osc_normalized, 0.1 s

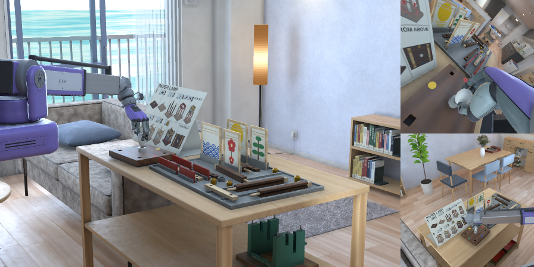R 686 313 877, 1 1 -100, 5 -100 -1, 27, tips 17 26 122, 25 68 123, 6 67 123, -8 29 65, -17 31 57. Base. Camera -584 -1742 1399, 60 78 -21, 79 -61 -1

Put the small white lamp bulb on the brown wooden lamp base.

[0.006, -0.002, -0.001, -0.004, -0.003, -0.128, 0.74, -0.002, -0.069, 0.031, 0.008, 0.039, 0.012, 0.000, 0.031, 0.012, 0.000, 0.000, 0.000, -0.001, -0.003, -0.007, 0.000, 0.000, 0.000]
